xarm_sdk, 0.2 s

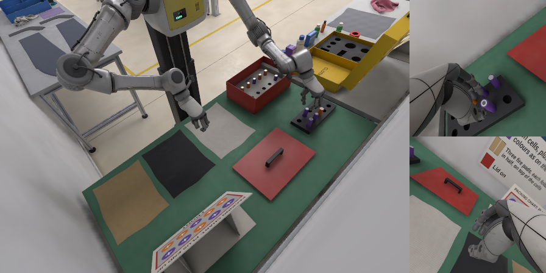R 491 -272 1003, 0 0 -100, 100 1 0, 30, tips 15 27 134, 26 73 135, 6 74 135, -11 43 71. L 724 232 919, -1 0 -100, -100 -1 1, 28, tips 15 -29 134, 26 -73 135, 7 -73 135, -11 -43 71. Base. Camera 1033 -599 1727, -52 33 -79, 65 76 -11
right.set_servo_cartesian([491.3, -272.0, 1003.4, 179.8, 0.2, 90.5])
right.set_gripper_position(245)
right.move_thumb(14.7, 27.4, 134.3)
right.move_index(25.8, 73.4, 134.9)
right.move_middle(6.3, 73.6, 135.0)
right.move_ring(-11.0, 43.3, 71.3)
left.set_servo_cartesian([724.3, 231.9, 919.2, 179.3, 0.3, -89.6])
left.set_gripper_position(226)
left.move_thumb(15.0, -28.8, 134.2)
left.move_index(25.9, -72.5, 135.3)
left.move_middle(6.5, -72.6, 135.4)
left.move_ring(-10.6, -43.2, 70.9)
base.move(0.0, 0.0, 0.0)

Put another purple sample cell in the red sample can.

right.set_servo_cartesian([491.2, -272.0, 1003.3, 179.8, 0.2, 90.5])
right.set_gripper_position(247)
right.move_thumb(14.2, 26.9, 134.3)
right.move_middle(6.3, 73.7, 135.1)
right.move_ring(-11.0, 43.3, 71.4)
left.set_servo_cartesian([723.2, 232.4, 900.6, 179.8, 0.2, -89.5])
left.move_thumb(15.3, -29.3, 134.2)
left.move_ring(-10.7, -43.7, 70.2)
base.move(0.0, 0.1, 0.0)
